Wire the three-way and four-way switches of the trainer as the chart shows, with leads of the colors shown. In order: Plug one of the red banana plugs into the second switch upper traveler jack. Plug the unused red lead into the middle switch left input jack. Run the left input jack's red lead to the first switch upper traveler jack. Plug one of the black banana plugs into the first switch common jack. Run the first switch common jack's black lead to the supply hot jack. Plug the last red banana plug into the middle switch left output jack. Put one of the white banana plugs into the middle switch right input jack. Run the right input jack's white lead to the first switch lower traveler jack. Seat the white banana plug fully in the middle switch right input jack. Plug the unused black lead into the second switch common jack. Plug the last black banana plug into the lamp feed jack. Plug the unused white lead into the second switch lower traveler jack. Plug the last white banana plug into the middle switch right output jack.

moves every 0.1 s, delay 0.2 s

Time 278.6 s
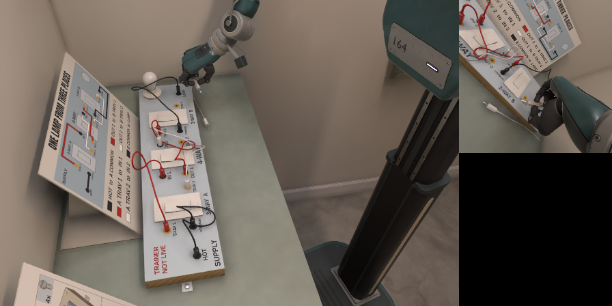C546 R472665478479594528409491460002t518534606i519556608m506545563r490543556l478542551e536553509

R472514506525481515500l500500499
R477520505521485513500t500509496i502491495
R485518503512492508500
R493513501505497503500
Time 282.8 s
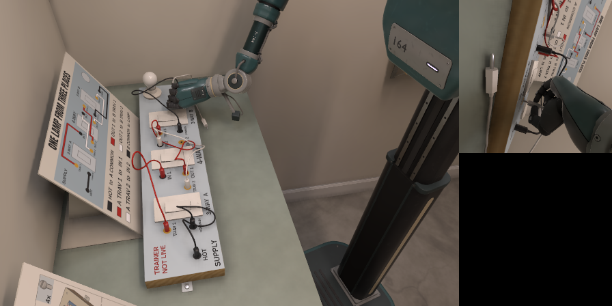C546 R459680481435541563428491431001t517534607i519556608m506545563r490543556l478542551e541594504

Rt502507497i501493496l500500499
R501499499t502508496
Rt502505498i501495497
Ri501496497
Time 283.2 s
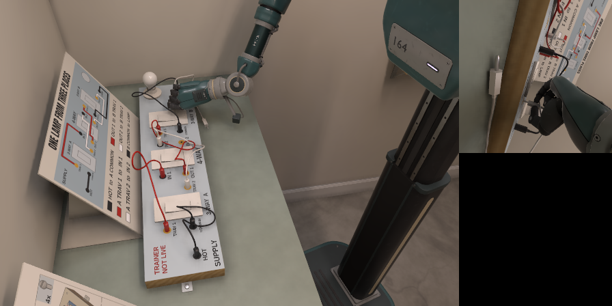C546 R459680481434540564428491431001t517534607i519556608m506545562r490543556l478542551e541594504

Rm500500501l500500501
R500499499t502507497i501494497r500500501
R499500500t502510495i502491495
R498502501t502511494i502491494
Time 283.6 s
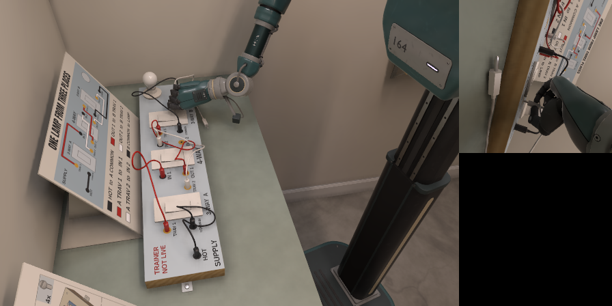C546 R459680481434540564428491431001t518534607i519556608m506545563r490543556l478542551e541594504

R499504500t502513493i502489493r500500499
R501505499t503515492i502487491
R503505498t504517490i503485490
R503505498t505519488i504484488m500500499
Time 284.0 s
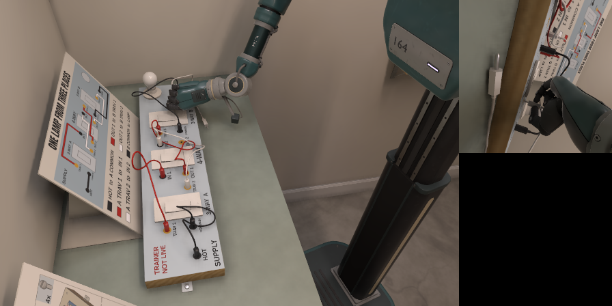C546 R459681481434540564428491431001t517534607i519555608m506545563r490543556l478542551e541595503

R502503498t504521486i504482487
Rt504522486
Rl501500499
hold
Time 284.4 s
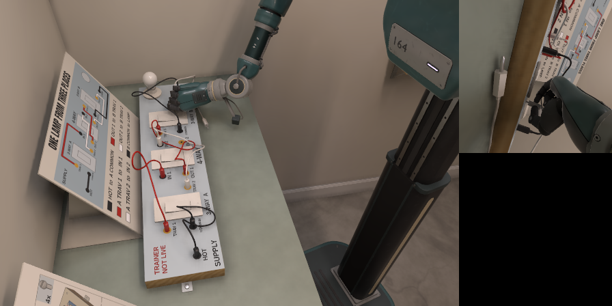C546 R459682481434540564428491431001t517534607i519555608m506545562r490543556l478542551e541595503

R502502499
R501503500
R501506501
R502508501
R503511501
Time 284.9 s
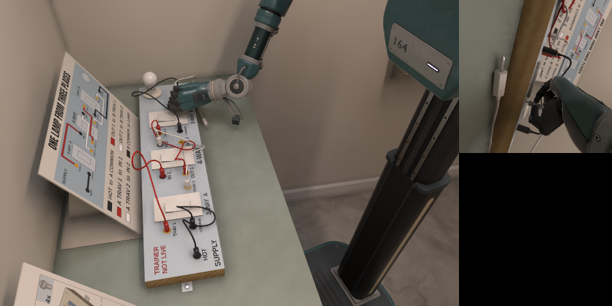C546 R459682481434540564428491431000t517535607i519555608m506545562r490543556l478542551e541596503

R504512501
R505512501
hold
hold
